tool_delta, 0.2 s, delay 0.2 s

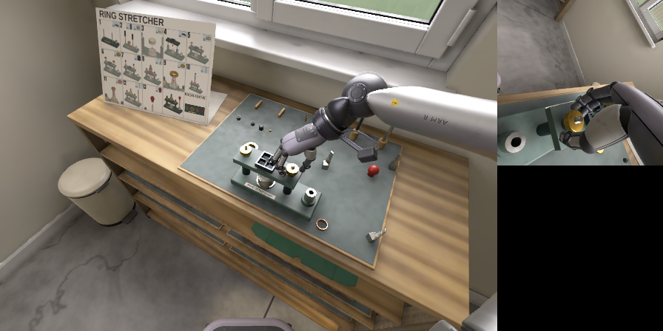R 97 407 311, 2 100 0, -100 2 -4, 30, tips 12 18 105, 20 60 105, 5 60 105, -9 36 47. Base. Head 0 52. Camera 1333, 0 78 62, 100 0 0

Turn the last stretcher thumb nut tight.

R500501500498499379501t500500500i500501500m500501500r500499504 B500500500
